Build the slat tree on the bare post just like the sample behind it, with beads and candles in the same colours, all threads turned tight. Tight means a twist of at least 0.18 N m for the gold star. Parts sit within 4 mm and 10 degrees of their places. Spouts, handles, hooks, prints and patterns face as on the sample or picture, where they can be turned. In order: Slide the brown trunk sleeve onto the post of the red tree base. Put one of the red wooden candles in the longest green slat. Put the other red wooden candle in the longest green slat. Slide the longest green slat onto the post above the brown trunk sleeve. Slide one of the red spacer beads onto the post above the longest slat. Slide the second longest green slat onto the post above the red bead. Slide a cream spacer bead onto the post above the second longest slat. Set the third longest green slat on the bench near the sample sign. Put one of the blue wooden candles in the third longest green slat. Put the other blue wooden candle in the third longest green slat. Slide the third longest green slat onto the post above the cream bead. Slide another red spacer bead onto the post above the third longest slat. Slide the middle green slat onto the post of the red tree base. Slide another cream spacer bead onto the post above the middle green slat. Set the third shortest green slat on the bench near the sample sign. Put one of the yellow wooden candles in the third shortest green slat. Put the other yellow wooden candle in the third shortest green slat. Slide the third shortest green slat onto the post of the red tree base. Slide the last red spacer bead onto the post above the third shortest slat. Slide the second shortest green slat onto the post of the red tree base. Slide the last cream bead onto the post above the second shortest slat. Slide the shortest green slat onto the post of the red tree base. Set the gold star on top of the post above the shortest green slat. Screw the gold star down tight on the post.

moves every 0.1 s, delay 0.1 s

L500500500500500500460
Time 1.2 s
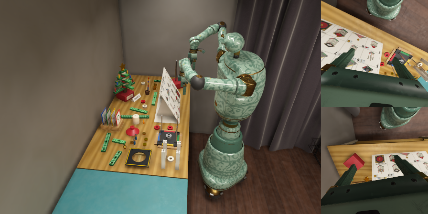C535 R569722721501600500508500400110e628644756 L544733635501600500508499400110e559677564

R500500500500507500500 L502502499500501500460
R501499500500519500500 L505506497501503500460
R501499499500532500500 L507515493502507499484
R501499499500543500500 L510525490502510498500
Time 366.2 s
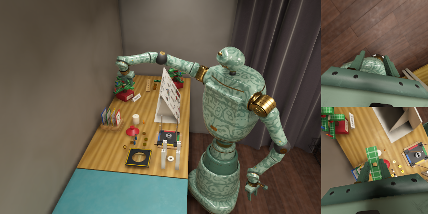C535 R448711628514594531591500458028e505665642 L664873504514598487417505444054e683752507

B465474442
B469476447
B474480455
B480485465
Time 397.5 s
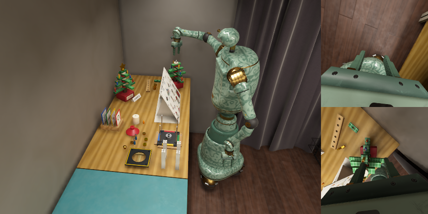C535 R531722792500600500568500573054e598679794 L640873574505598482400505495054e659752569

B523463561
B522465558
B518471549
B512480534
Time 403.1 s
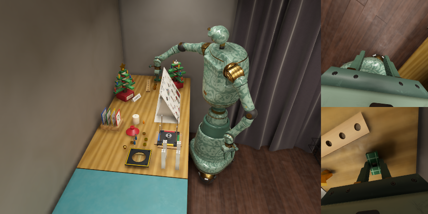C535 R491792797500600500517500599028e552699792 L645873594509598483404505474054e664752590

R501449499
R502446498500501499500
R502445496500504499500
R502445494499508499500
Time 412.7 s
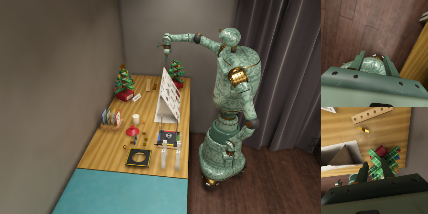C535 R513729764500600500500500600035e585676776 L641873571505598481400505499054e658752563

R503512489500482501500
R503512490500482500500
R503513491500482500500
R503513491500482500500
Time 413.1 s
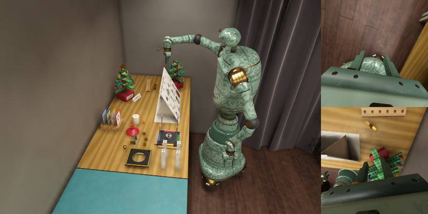C535 R514735759500600500469500595035e585679776 L641873571505598481400505499054e658752563

R503513492500483500500
R503511493500486500500
R503510494499489500500
R502508496499492500500
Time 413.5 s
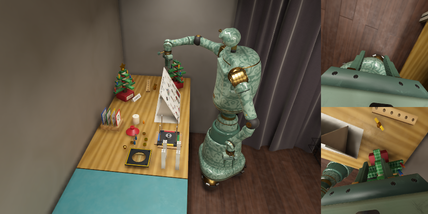C535 R516741756500600500448500586035e585681776 L641873571505598481400505499054e658752563

R501506497500494501500
hold
hold
hold
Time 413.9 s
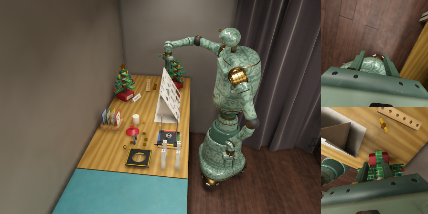C535 R516743755500600500442500582035e585681777 L641873571505598481400505499054e658752563

B501497503
B502488510
B505476520
B507464531
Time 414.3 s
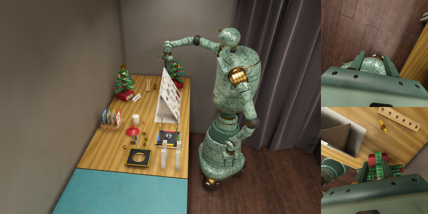C535 R512742755499600500440500580035e581681780 L642873575505598482400505496054e660752568

B510455539
B511449544
B512447546
B512448545
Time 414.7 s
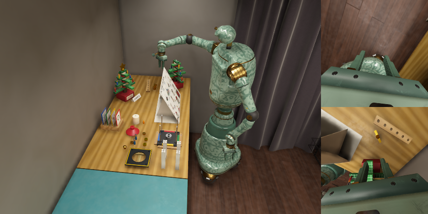C535 R496743759500600500431500572035e561681791 L648873596508598482401505484054e666752591

B511453541
B509461534
R501499499 B506471525
B503483514
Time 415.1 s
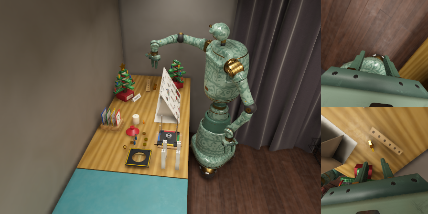C535 R483743760500600499424500565035e546681797 L649873612509598483403505475054e669752607

hold
hold
hold
hold
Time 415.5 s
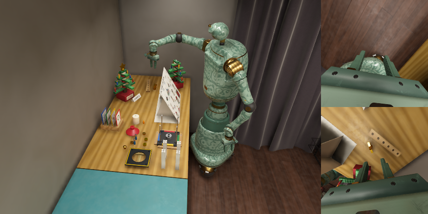C535 R482743760500600500423500564035e542681799 L650873615509598483404505473054e669752612

hold
R501503499500498500500
R503506497500496500500
R504513496500493500500
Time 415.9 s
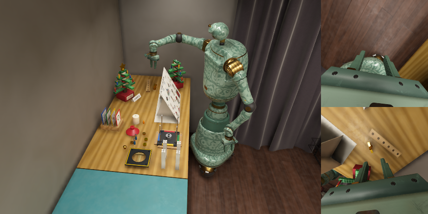C535 R482744759500600500421500562035e542682799 L650873615509598483404505473054e669752612

R505520495500493500500
R506529493500495500500
R506536493500497500500
R505541494
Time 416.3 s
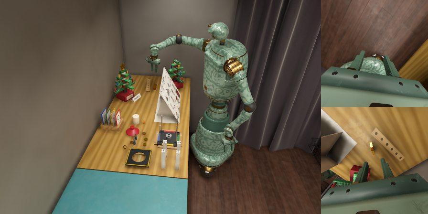C535 R484756757500600500417500555035e542687799 L650873615509598483404505473054e669752612

R504543496500500500500
R503539497
R502532498
R501523499
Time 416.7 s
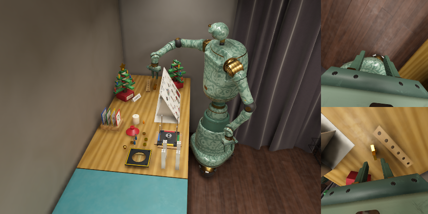C535 R486773756500600500416500555035e541695796 L650873615509598483404505473054e669752612

R501515500
hold
R500502500
hold
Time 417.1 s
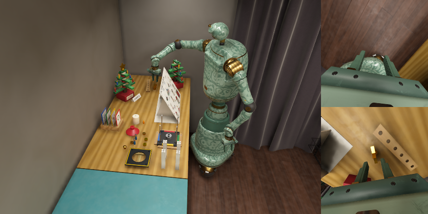C535 R486777756500600500416500555035e541697796 L650873615509598483404505473054e669752612

hold
hold
R499506499
R498513498
R499519498
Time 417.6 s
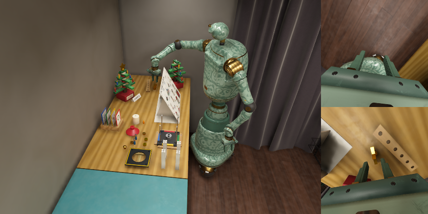C535 R485779755500600500416500555035e540698794 L650873615509598483404505473054e669752612

R500523499
R500524499
R500524500
R501520500
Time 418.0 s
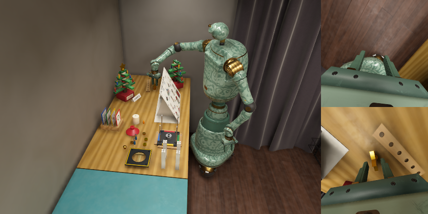C535 R485789755500600500416500555035e539704791 L650873615509598483404505473054e669752612

R501514500
R500507500
R500502500
hold
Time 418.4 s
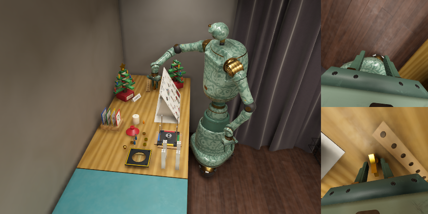C535 R485794755500600500416500555035e539706790 L650873615509598483404505473054e669752612

R500499500500500500465
hold
hold
hold
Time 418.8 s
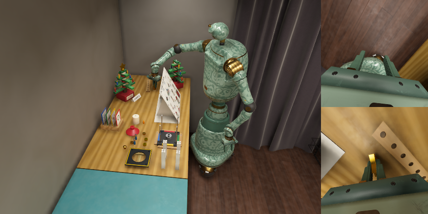C535 R485793755500600500416500555011e539706790 L650873615509598483404505473054e669752612

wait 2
R501492500
R500483500
R500470500
R500460501500501500500
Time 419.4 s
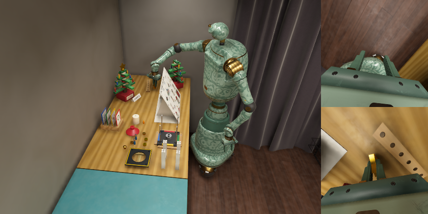C535 R485787755500600500416500555011e540702792 L650873615509598483404505473054e669752612

R499452500500503500500
R498449499500506499500
R496448497500508499500
R494448495500511499500
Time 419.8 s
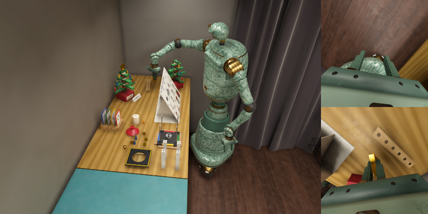C535 R484766754500600500421500561011e540692796 L650873615509598483404505473054e669752612

R492449494500512499500
R489450493500513500500
R486451491500513500500
R484452489500513500500
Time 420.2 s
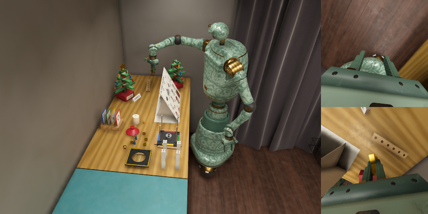C535 R479744751500600499434500575011e538683793 L650873615509598483404505473054e669752612

R481454485500513500500
R479456483501513500500
R479462480501512500500
R482468479500510500500
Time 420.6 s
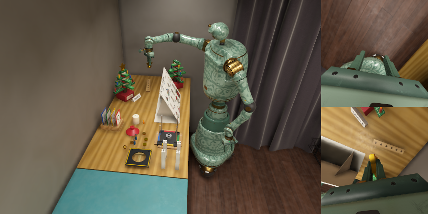C535 R471726744500600500450500586011e533674780 L650873615509598483404505473054e669752612

R487475479500509500500
R492481481500507500500
R497488484500505500500
R500493489500503500500
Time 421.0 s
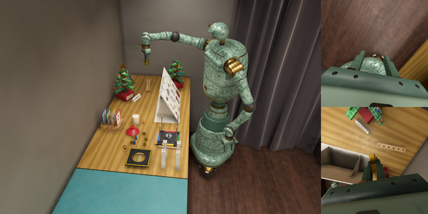C535 R467718736500600500459500591011e531670769 L650873615509598483404505473054e669752612

R500497495
hold
R500500500
hold
B500500499
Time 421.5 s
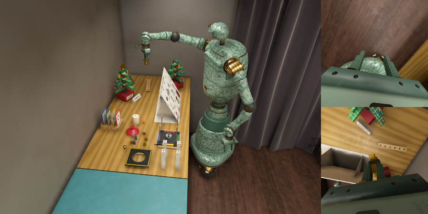C535 R467717735500600500460500592011e530670768 L650873615509598483404505473054e669752612

B497503492
B491507480
R502498500 B484512465
B478516451
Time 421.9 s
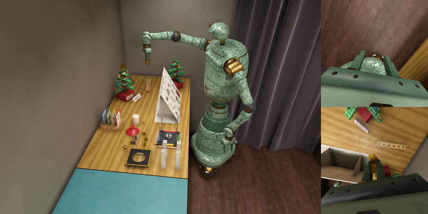C535 R472717742501600500465500594011e538670772 L649873613509598483402505479054e668752608

B474520440
B472523433
B470525428
B468526426
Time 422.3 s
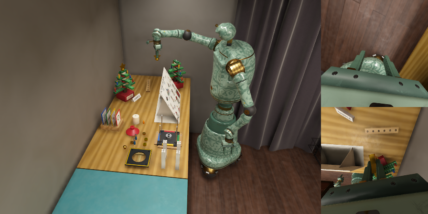C535 R498717766500600500484500599011e568669782 L646873605505598481400505498054e664752597

B469525427
B471524432
B475521440
B479516452
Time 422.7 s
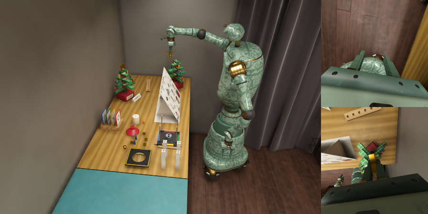C535 R528717784500600500504500600011e600670787 L641873597501598481402505518054e657752586

B485511465
B491507479
hold
hold
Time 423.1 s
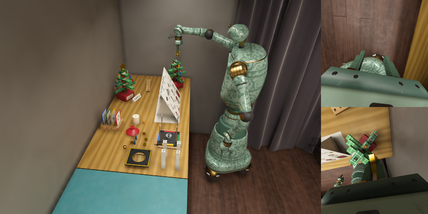C535 R540717789500600500511500599011e612670787 L639873594500598481403505525054e654752582

hold
hold
hold
hold
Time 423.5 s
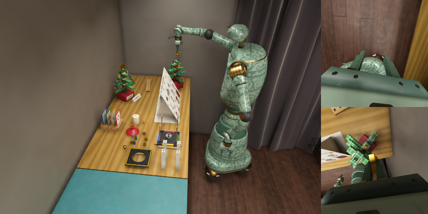C535 R540717789500600500511500599011e611669786 L639873595500598481403505525054e654752582

hold
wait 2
R499498495500501500500
R499496490500503500500
R500494482500505500500
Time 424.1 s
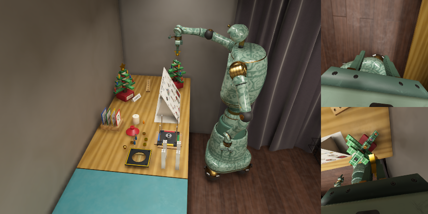C535 R539717788500600500512500599011e611669786 L639873595500598481403505525054e654752582

R502494474500507500500
R505496467500507500500
R509499465500506500500
R511501469
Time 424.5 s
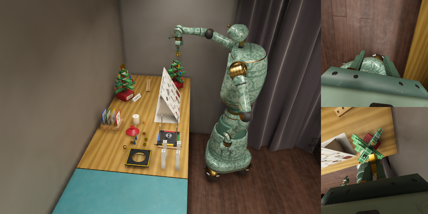C535 R540715776500600500521500598011e612668787 L639873594500598481403505525054e654752582

R510504475499502500500
R507506483
R504507490
R502504495
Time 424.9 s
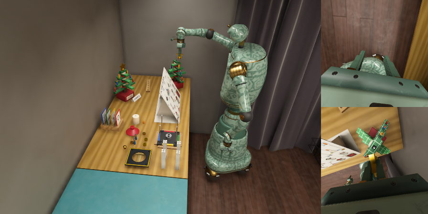C535 R544717767499600500524500597011e613670789 L639873594500598481403505525054e654752582

hold
hold
R500500500
hold
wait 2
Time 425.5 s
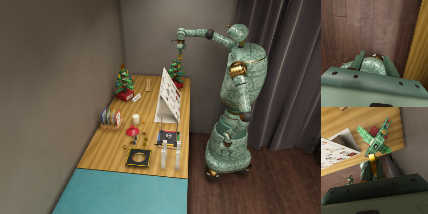C535 R544718766500600500524500597011e613670789 L639873594500598481403505525054e654752582

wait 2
R495499504
R489499508500501500500
R485500510
R484500510
R488501509
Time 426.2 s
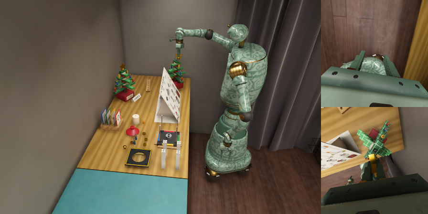C535 R539718770500600499525501597011e609670784 L639873594500598481403505525054e654752582

R492502506501501500500
R496504502
R499505500
R500506500
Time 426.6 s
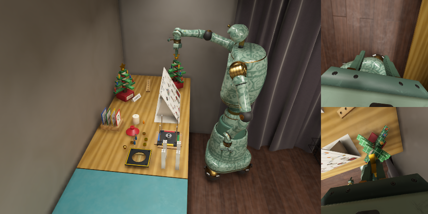C535 R536719771500600500526500597011e607671782 L639873594500598481403505525054e654752582

R501506501
R501507500
R500507500
R500505500
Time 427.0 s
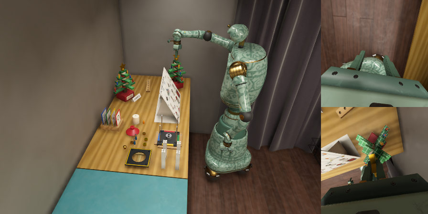C535 R536722772500600500526500597011e608672783 L639873595500598481403505525054e654752582

hold
hold
R501502500499512500500 L495497497500502500500
R501501500499525499500 L488494494500504501500
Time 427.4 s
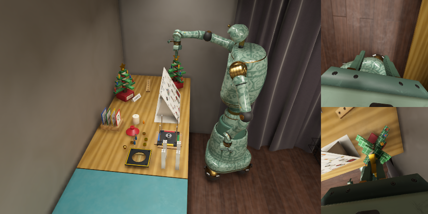C535 R536722772500600501527499596011e608672783 L639873594500598481403505525054e654752582

R501501500499538499500 L479490490500508502500
R501501500498547499500 L472486489500511503500
R502501500498552499500 L465481491501515503500
R502501501498554499500 L462478496502517503500
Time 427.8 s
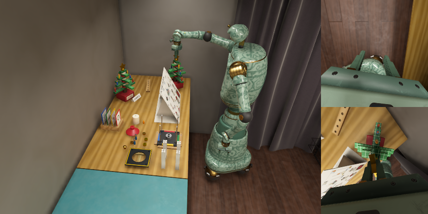C535 R536722772500600501576499565011e607674783 L629868590494598481407502537054e649748574

R502501500498554499500 L464476504503518503500
R502501500498553500500 L468475511503519502500
R502501500498553500500e499510502 L472475519504519501500
R502501500498554500500 L476475525505518501500
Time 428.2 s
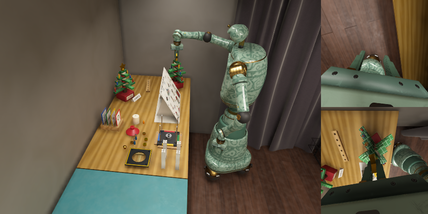C535 R537722772500600502600500494011e607676783 L614858593487598488421497561054e641742565

R502501499498554500500 L481475531506517501500
R502501499498553500500 L485475536507517501500
R501501499498553501500 L488475540508518501500
R501501499498553501500 L490475543508517501500
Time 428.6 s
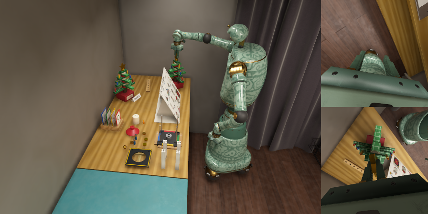C535 R537722772501600502567501426011e607679783 L607847606484599501439489579054e634738562

R501501499498553501500 L493474546508517501500
R501501498498551501500 L495473548509517502500
R500501498498542501500 L496473549509517502500
R500501498498529501540 L497473550509516502500
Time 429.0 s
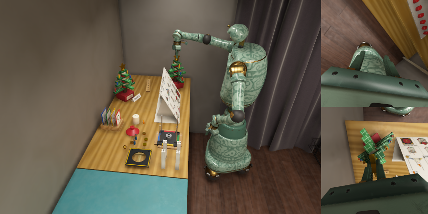C535 R537722772501600501499501400011e606681783 L603836626484597517461478589054e629738562

R500501499499515501540 L498473551510516503500
R500501499499506501540 L498472551510516504500
R500499500499501501530 L497472550509516505500
L496471550509516505500
